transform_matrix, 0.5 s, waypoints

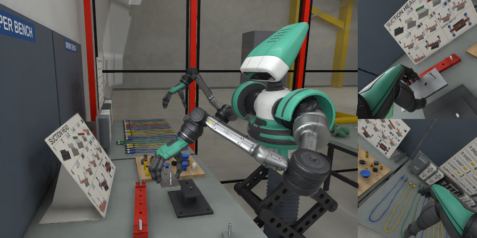R 378 -480 223, 0 0 -100, 100 0 0, 96, tips 15 -12 123, 21 106 124, 4 106 125, -13 107 122, -28 104 102. L 547 203 104, 0 -1 -100, -100 0 0, 51, tips 15 -14 124, 21 -79 125, 4 -80 125, -13 -80 122, -27 -76 110. Base. Camera 687 1006 463, -21 -96 -20, -98 22 1
right matrix: -0.003 1.000 -0.004 0.378 1.000 0.003 -0.003 -0.480 -0.003 -0.004 -1.000 0.223; gripper: 0.096; thumb: 0.015 -0.012 0.123; index: 0.021 0.106 0.124; middle: 0.004 0.106 0.125; ring: -0.013 0.107 0.122; little: -0.028 0.104 0.102
left matrix: -0.002 -1.000 0.003 0.547 -1.000 0.002 -0.007 0.203 0.007 -0.003 -1.000 0.104; gripper: 0.051; thumb: 0.015 -0.014 0.124; index: 0.021 -0.079 0.125; middle: 0.004 -0.080 0.125; ring: -0.013 -0.080 0.122; little: -0.027 -0.076 0.110
base: 0.000 0.000 0.000

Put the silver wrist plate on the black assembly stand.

right matrix: -0.003 1.000 -0.002 0.377 1.000 0.003 -0.003 -0.480 -0.003 -0.002 -1.000 0.224
left matrix: 0.007 -1.000 0.004 0.471 -1.000 -0.007 -0.006 0.181 0.006 -0.004 -1.000 0.085; gripper: 0.036; thumb: 0.016 -0.037 0.120; index: 0.020 -0.066 0.123; middle: 0.004 -0.074 0.124; ring: -0.012 -0.076 0.121
